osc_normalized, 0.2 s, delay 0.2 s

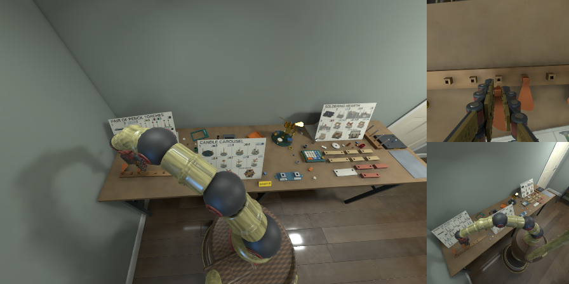R 618 433 105, 2 -3 -100, 34 94 -2, 11. Base. Camera 50 171 936, 57 -23 -79, -36 -93 1

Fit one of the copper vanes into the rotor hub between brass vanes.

[0.010, -0.124, 0.266, 0.009, 0.004, -0.139, 0.88, 0.000, 0.000, 0.000]
